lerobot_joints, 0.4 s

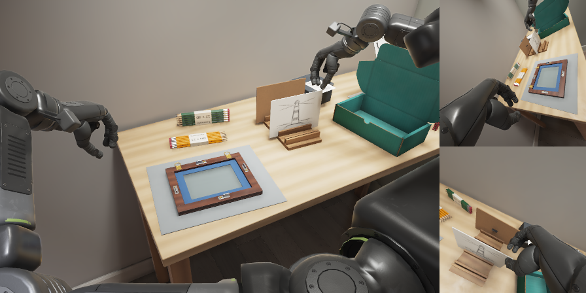R joints 110 58 -92 90 81 -67 48, 596 -307 166, -2 22 -98, 99 -16 -5, 17, tips 15 31 124, 23 63 125, 6 63 125, -10 40 66, -21 39 60. L joints 92 62 -59 77 113 -79 -41, 551 343 209, 10 -15 -98, -54 82 -18, 17, tips 15 -31 124, 23 -63 125, 6 -62 125, -10 -40 66, -22 -39 60. Torso joints 212. Base. Camera -43 396 608, 70 -39 -60, -50 -87 -2
{"right_j1.pos": 110.0, "right_j2.pos": 58.2, "right_j3.pos": -91.7, "right_j4.pos": 90.4, "right_j5.pos": 81.4, "right_j6.pos": -66.9, "right_j7.pos": 48.1, "right_grip.pos": 17, "right_thumb_x.pos": 15.0, "right_thumb_y.pos": 31.1, "right_thumb_z.pos": 124.0, "right_index_x.pos": 23.4, "right_index_y.pos": 62.6, "right_index_z.pos": 125.0, "right_middle_x.pos": 6.3, "right_middle_y.pos": 62.8, "right_middle_z.pos": 125.1, "right_ring_x.pos": -9.7, "right_ring_y.pos": 40.2, "right_ring_z.pos": 66.4, "right_little_x.pos": -21.5, "right_little_y.pos": 39.1, "right_little_z.pos": 59.8, "left_j1.pos": 91.7, "left_j2.pos": 62.4, "left_j3.pos": -59.5, "left_j4.pos": 77.3, "left_j5.pos": 112.9, "left_j6.pos": -78.8, "left_j7.pos": -40.5, "left_grip.pos": 18, "left_thumb_x.pos": 15.1, "left_thumb_y.pos": -30.7, "left_thumb_z.pos": 124.0, "left_index_x.pos": 23.3, "left_index_y.pos": -62.6, "left_index_z.pos": 125.0, "left_middle_x.pos": 6.0, "left_middle_y.pos": -62.4, "left_middle_z.pos": 124.9, "left_ring_x.pos": -9.8, "left_ring_y.pos": -40.2, "left_ring_z.pos": 65.8, "left_little_x.pos": -21.5, "left_little_y.pos": -38.9, "left_little_z.pos": 59.9, "t1.pos": 212.1, "forward.pos": 0.0, "left.pos": 0.0, "turn_left.pos": 0.0}

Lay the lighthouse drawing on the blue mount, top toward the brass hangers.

{"right_j1.pos": 109.4, "right_j2.pos": 58.3, "right_j3.pos": -94.4, "right_j4.pos": 91.8, "right_j5.pos": 80.2, "right_j6.pos": -63.9, "right_j7.pos": 50.1, "right_grip.pos": 18, "right_thumb_x.pos": 15.1, "right_thumb_y.pos": 31.0, "right_thumb_z.pos": 124.0, "right_index_x.pos": 23.7, "right_index_y.pos": 63.4, "right_index_z.pos": 125.2, "right_middle_x.pos": 6.3, "right_middle_y.pos": 63.0, "right_middle_z.pos": 125.2, "right_ring_x.pos": -9.7, "right_ring_y.pos": 40.2, "right_ring_z.pos": 66.5, "right_little_x.pos": -21.0, "right_little_y.pos": 39.1, "right_little_z.pos": 60.5, "left_j1.pos": 91.8, "left_j2.pos": 62.4, "left_j3.pos": -59.4, "left_j4.pos": 77.3, "left_j5.pos": 112.9, "left_j6.pos": -78.8, "left_j7.pos": -40.4, "left_grip.pos": 17, "left_thumb_x.pos": 15.2, "left_thumb_y.pos": -30.5, "left_thumb_z.pos": 124.0, "left_index_x.pos": 23.3, "left_index_y.pos": -62.7, "left_index_z.pos": 125.0, "left_middle_x.pos": 6.0, "left_middle_y.pos": -61.7, "left_middle_z.pos": 125.0, "left_ring_x.pos": -9.8, "left_ring_y.pos": -40.2, "left_ring_z.pos": 65.7, "left_little_x.pos": -20.9, "left_little_y.pos": -38.5, "left_little_z.pos": 59.9, "t1.pos": 211.3, "forward.pos": 0.0, "left.pos": 0.0, "turn_left.pos": 0.0}
